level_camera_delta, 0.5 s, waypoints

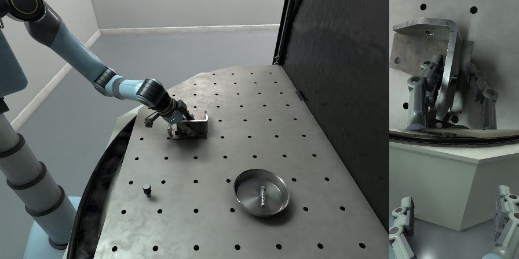R -628 570 76, 91 34 24, 29 -10 -95, 104. L -23 560 672, 51 83 25, 14 21 -97, 34. Camera 1500, -2 64 77, 100 2 0

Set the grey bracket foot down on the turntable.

R500500500 L500500500500500500466
